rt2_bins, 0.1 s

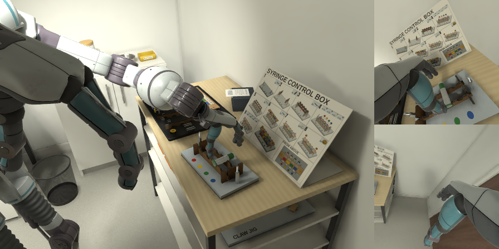R 591 -364 535, 0 0 -100, 100 0 0, 119, tips 21 -14 152, 30 130 154, 6 130 155. L 739 226 106, 3 2 -100, -79 -61 -3, 94, tips 21 -2 153, 33 -116 155, 9 -116 155. Base. Camera 770 -581 729, -16 82 -54, 99 15 -7

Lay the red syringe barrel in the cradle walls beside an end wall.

0 128 128 128 128 128 128 0 128 128 128 128 128 128 128 128 128 122 141 133 128 128 126 54 128 128 128 128 130 128 128 129 129 128 128 128
